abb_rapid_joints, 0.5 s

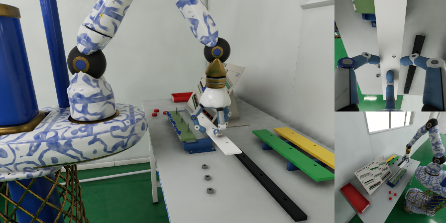R joints 12 28 -4 121 5 32 10, 430 -100 107, -1 1 -100, 87 -49 -1, 38, tips 0 -32 134, 26 17 133, -15 9 129. Torso joints 576. Base. Camera 176 -765 406, 15 94 -30, 98 -17 -4
MoveAbsJ [11.9,27.7,-4.3,121.4,4.9,31.7,9.5], vmax, fine, tool0;
g_MoveTo 38.4;
Set_thumb [0.0,-32.5,134.5];
Set_index [26.4,16.7,132.8];
Set_middle [-15.5,9.0,129.3];
Set_torso [575.5];
Set_base [0.0,0.0,0.0];

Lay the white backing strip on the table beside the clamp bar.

MoveAbsJ [25.0,37.0,-4.8,107.7,4.9,35.7,-3.4], vmax, fine, tool0;
g_MoveTo 23.5;
Set_thumb [0.0,-28.0,131.9];
Set_index [21.7,9.3,129.1];
Set_middle [-15.5,9.4,129.3];
Set_base [0.1,0.0,0.0];
